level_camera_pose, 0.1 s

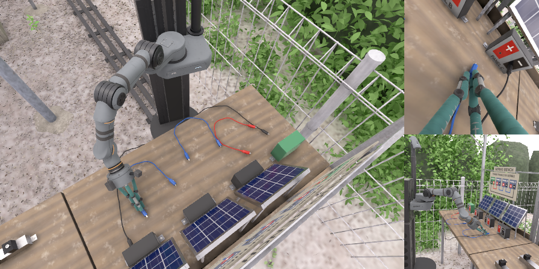R -225 1074 201, 43 64 -64, 36 -77 -52, 10. Base. Camera 1093, 4 88 47, 100 -4 0
R444768300543564436536423448010 B500500500

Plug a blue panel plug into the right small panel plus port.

R444765299539563433541423451000
